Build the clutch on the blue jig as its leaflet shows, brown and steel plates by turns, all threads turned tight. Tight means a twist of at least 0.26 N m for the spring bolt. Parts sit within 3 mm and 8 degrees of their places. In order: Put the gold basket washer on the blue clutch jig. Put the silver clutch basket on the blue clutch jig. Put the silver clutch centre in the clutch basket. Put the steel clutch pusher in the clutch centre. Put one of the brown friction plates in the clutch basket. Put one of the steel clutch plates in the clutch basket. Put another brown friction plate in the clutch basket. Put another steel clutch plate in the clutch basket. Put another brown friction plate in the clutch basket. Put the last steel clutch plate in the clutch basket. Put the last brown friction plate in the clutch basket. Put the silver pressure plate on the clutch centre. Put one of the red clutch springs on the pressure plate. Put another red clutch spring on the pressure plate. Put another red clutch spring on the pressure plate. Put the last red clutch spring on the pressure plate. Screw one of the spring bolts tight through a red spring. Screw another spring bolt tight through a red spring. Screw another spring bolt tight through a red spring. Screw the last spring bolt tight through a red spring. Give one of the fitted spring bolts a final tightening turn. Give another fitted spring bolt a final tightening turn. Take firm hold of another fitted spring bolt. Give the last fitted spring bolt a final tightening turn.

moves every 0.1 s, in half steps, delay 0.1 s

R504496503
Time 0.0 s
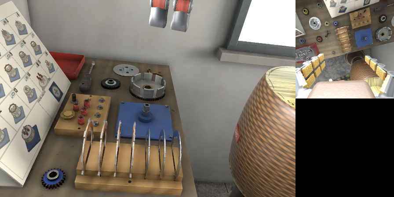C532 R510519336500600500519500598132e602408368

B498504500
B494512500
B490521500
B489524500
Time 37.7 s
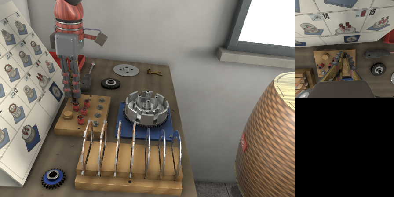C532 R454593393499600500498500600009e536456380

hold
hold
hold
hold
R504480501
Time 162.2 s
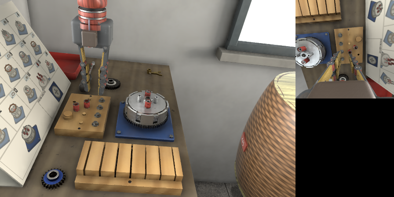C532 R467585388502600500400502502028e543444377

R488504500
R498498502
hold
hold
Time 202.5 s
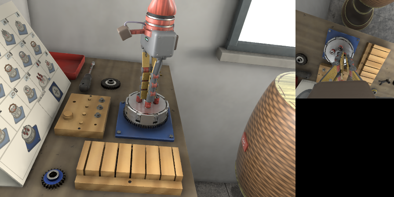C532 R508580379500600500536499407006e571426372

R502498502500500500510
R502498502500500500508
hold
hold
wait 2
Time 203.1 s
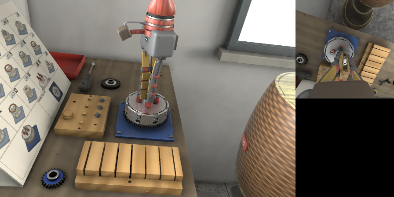C532 R508580379500600500536499407013e571426372

R504494501500474500500
R504490501500428500500
R504486503500392500500
R504486503500378500500
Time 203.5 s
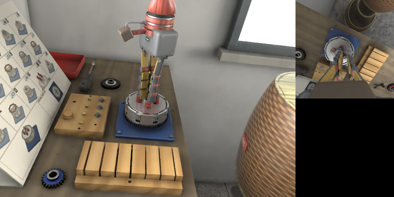C532 R509579379501600500556500417014e571426372

R502490502500376500500
R502494502498376500500
R502496502498376500500
R504496503500376500500
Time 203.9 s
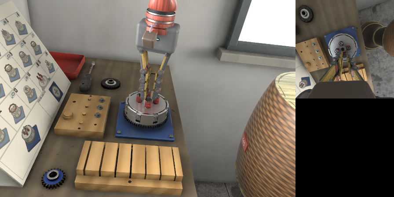C532 R509578379501600500599499489014e572425372

R504498503500376500500
R502498502500378500500
R502498502500378500500
R502496502500376500500
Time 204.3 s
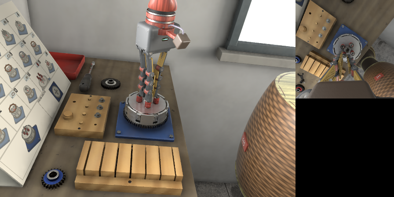C532 R509578379501600500573499569014e572425372

R502496502500376500500
R500496502500376500500
R500496502500376500500
R502498502500376500500
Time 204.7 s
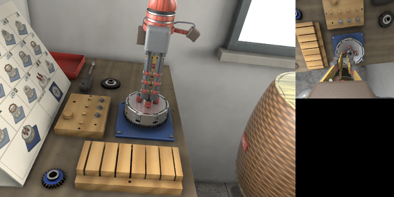C532 R508578380500600501494499600014e572425372

R502498500500378500500
R502498500500378500500
R502496500500376500500
R502498500500376500500
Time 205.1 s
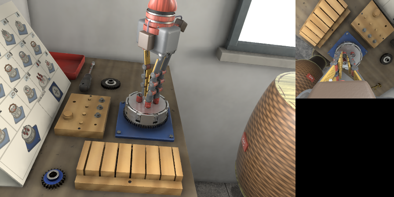C532 R508578379500600501414500551014e572425372

R502502500500376500500
R502504500500376500500
R502504500500376500500
R502504500498378500500
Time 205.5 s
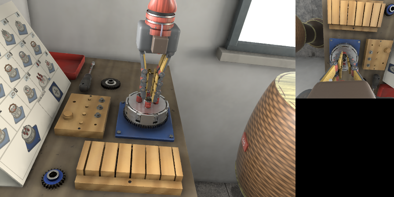C532 R508579379500600500403500476014e572425372

R504504501498404500486
R504500501500450500500
R504498501500484502500
R502496500
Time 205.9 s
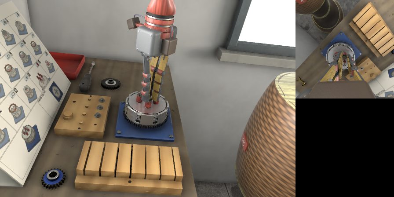C532 R508580379500600500437500422014e571426372

R502496502500500500500
R502496502
hold
hold
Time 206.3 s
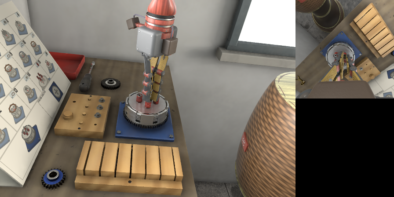C532 R508580379500600500438500422007e571426372

hold
hold
R502496502500526500500
R502498502500572500500
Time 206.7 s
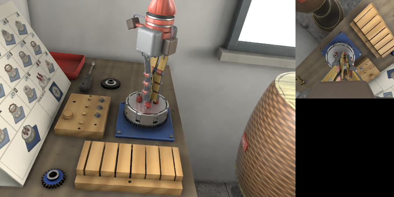C532 R508580379500600500438500422006e571426372

R502498502500608500500
R502498502500622500500
R502498502500624500500
R501498504500624500500
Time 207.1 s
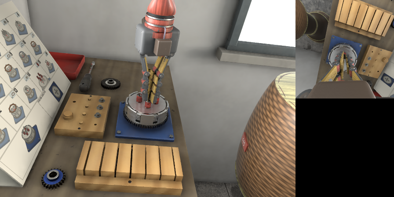C532 R508580379500600500403500475006e571426372

R503498505500624500500
R504498503500624500500
R504498503500624500500
R504498503500624500500
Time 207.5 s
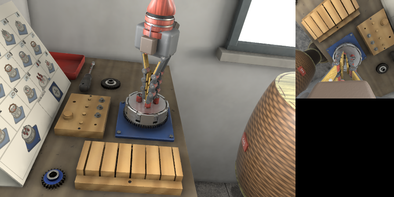C532 R508580380500600500419500558006e571426372

R504498503500624500500
R504498503500622500500
R504498503500622500500
R504498501500624500500
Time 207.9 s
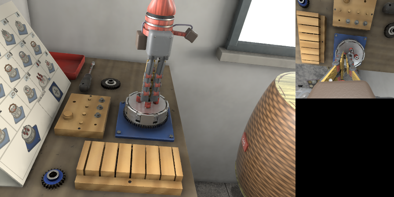C532 R508580380500600500492500600006e571426372

R504498501500624500500
R504498501500624500500
R504498501500624500500
R504498501500624500500
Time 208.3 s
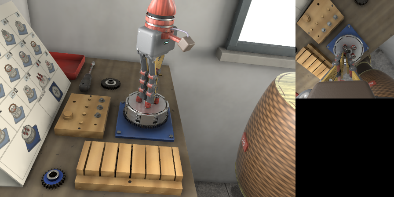C532 R509580380500600500571500570006e571426372

R504498501500624500500
R504498501500624500500
R502498500500622500500
R502498500500622500500
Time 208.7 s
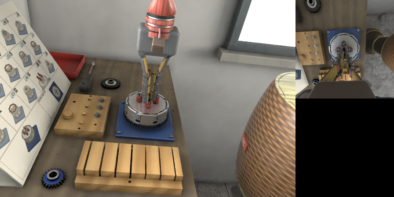C532 R509580379500600500598500479006e571426372

R502498500500624500500
R502498500500624500500
R502498500500598500500
R502498500500552500500
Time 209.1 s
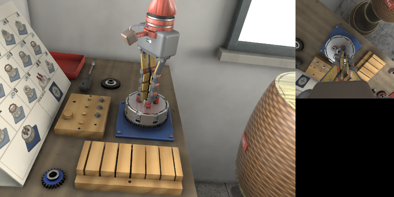C532 R509580379500600500556500417006e571426372

hold
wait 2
R504498501500498500510
R504498501500500500508
hold
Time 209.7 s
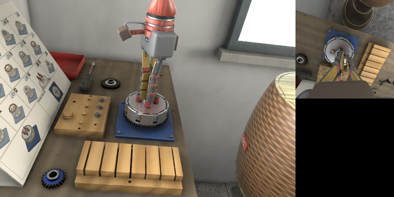C532 R508580379500600500537500407006e571426372

hold
hold
R502496502
R501494504500474500500
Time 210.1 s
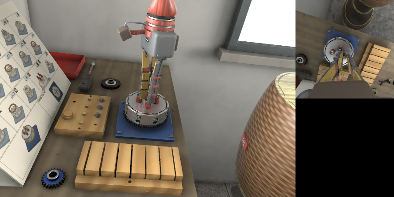C532 R509580379500600500536500407014e571426372

R501490504500426500500
R502486502500390500500
R502486502500378500500
R502488502500378500500
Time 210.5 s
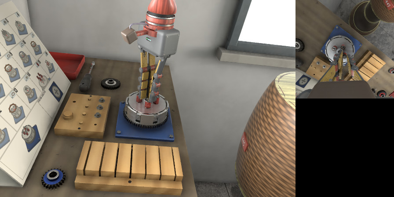C532 R509579379500600500572500431014e572426372

R502494502500378500500
R502496502498376500500
R502498502498376500500
R502496502500376500500
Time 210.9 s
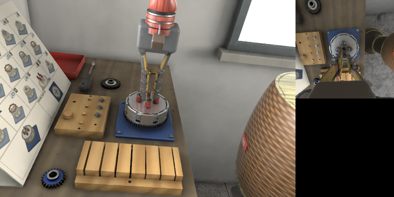C532 R509578379501600500599499510014e572425372

R504496503500376500500
R502496502500376500500e490500500
R502498502500378500500
R502498502500378500500
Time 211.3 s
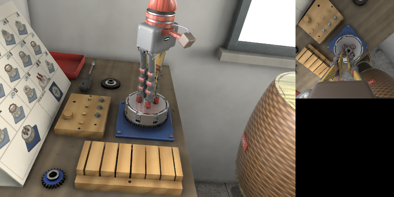C532 R509578380500600500546499589014e572425372

R502498502500376500500
R502496502500376500500
R502496500500376500500
R502496500500376500500
